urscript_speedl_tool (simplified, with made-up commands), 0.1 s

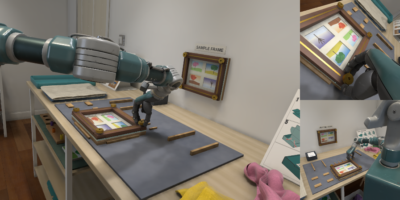R -2 323 820, 0 100 0, -70 0 71, 26, tips 15 26 124, 23 67 126, 6 67 125, -10 40 66, -21 39 60. Base. Camera 1188, 3 27 96, 100 -10 0

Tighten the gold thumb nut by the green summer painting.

speedl(in_tool([0.000, 0.000, 0.000, 0.00, 0.00, 0.00]), a=5)
rq_move(239)
set_thumb([0.002, 0.024, 0.001])
set_index([0.000, -0.026, 0.000])
set_middle([0.000, 0.000, 0.000])
set_ring([0.000, 0.000, 0.000])
set_little([0.000, 0.000, 0.000])
set_base([0.000, 0.000, 0.00])
